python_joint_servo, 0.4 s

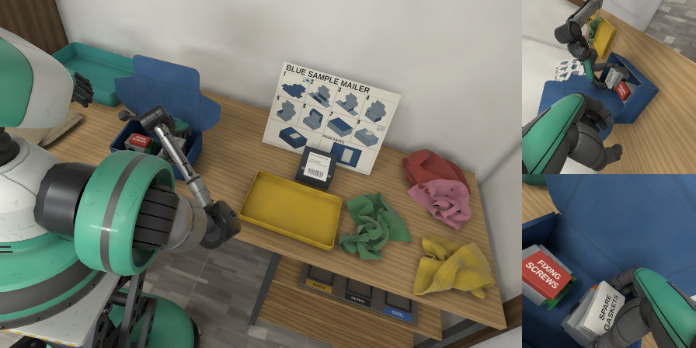R joints 35 21 -42 108 8 -90 44, 513 -79 70, 0 -6 -100, 100 -1 0, 92, tips 14 -7 124, 21 101 126, 4 100 125, -13 101 122, -28 99 105. L joints 29 34 -4 113 73 -92 -74, 495 200 190, 47 -5 -88, 9 100 0, 31, tips 15 -24 124, 21 -70 125, 4 -70 125, -13 -70 122, -27 -72 109. Torso joints 254. Base. Camera -229 -397 854, 67 1 -75, 17 -98 14
right.servo_j([0.618, 0.375, -0.739, 1.891, 0.134, -1.568, 0.766])
right.gripper.move(0.092)
right.move_thumb(0.014, -0.007, 0.124)
right.move_index(0.021, 0.101, 0.126)
right.move_middle(0.004, 0.100, 0.125)
right.move_ring(-0.013, 0.101, 0.122)
right.move_little(-0.028, 0.099, 0.105)
left.servo_j([0.514, 0.597, -0.064, 1.964, 1.278, -1.601, -1.300])
left.gripper.move(0.031)
left.move_thumb(0.015, -0.024, 0.124)
left.move_index(0.021, -0.070, 0.125)
left.move_middle(0.004, -0.070, 0.125)
left.move_ring(-0.013, -0.070, 0.122)
left.move_little(-0.027, -0.072, 0.109)
torso.move(0.254)
base.move(0.000, 0.000, 0.000)

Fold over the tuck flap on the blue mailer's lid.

right.servo_j([0.683, 0.357, -0.708, 1.942, 0.172, -1.679, 0.729])
right.gripper.move(0.091)
right.move_thumb(0.015, -0.005, 0.124)
right.move_middle(0.004, 0.098, 0.125)
right.move_ring(-0.013, 0.099, 0.122)
right.move_little(-0.028, 0.099, 0.106)
left.move_middle(0.004, -0.070, 0.126)
